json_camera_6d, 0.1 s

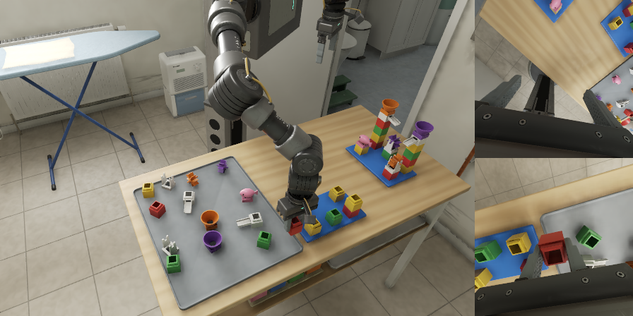R 172 203 1037, -1 74 68, -91 28 -32, 37. L 313 -372 1206, -1 73 68, -53 57 -62, 110. Base. Camera 953, 1 -74 -68
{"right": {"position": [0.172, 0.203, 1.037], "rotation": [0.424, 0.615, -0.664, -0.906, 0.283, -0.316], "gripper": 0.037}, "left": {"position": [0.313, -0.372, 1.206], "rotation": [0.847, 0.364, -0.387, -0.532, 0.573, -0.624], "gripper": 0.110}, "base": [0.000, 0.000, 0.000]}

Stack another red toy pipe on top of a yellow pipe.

{"right": {"position": [0.221, 0.181, 1.056], "rotation": [0.440, 0.611, -0.658, -0.898, 0.294, -0.328], "gripper": 0.027}, "left": {"position": [0.312, -0.373, 1.206], "rotation": [0.847, 0.364, -0.388, -0.532, 0.572, -0.624], "gripper": 0.110}, "base": [0.000, 0.000, 0.000]}
